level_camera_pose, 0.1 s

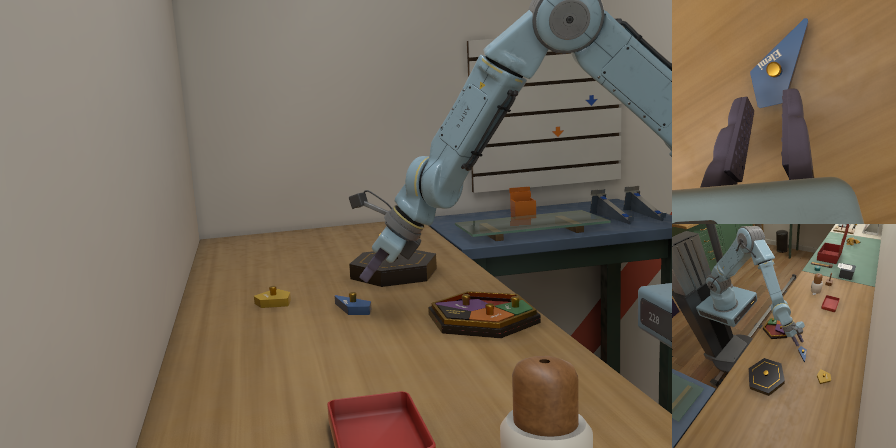R 36 333 1205, -61 78 13, 22 1 98, 24. Camera 404, -1 20 98, 100 7 0
R509583551439578513522501598024

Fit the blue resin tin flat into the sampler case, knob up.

R508584551440578514524501597024
